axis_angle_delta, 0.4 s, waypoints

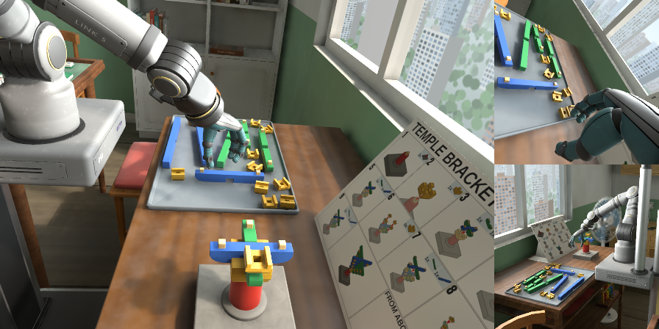R 423 -106 159, 1 0 -100, 81 59 1, 40, tips 13 13 105, 20 66 105, 5 66 105. Base. Camera 398 -684 493, 11 85 -51, 99 -7 10

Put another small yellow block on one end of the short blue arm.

position: -2.4 15.5 -2.7; rotation: 0.01 0.01 1.00 22.1; gripper: 4.0; thumb: 0.0 0.0 0.0; middle: 0.0 0.0 0.0
base: 0.0 0.0 0.0
